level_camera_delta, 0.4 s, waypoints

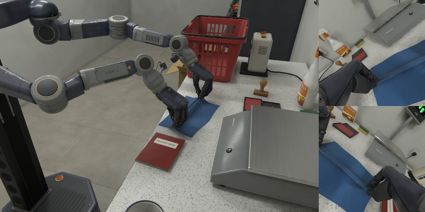R 64 518 746, 6 100 -3, 90 -7 -43, 0, tips 14 36 125, 22 48 125, 4 51 126, -13 47 121, -28 48 109. L 176 515 933, 2 99 -12, -88 8 47, 0, tips 15 -40 125, 25 -47 125, 3 -50 126, -13 -47 122, -28 -49 110. Camera 550, 0 52 85, 100 1 0

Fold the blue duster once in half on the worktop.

R515453493492507485500t504524491i498487495m500494497r500500500l500500500 L529453482491509483500t503477491i495510495m501506497r500500500l500500500
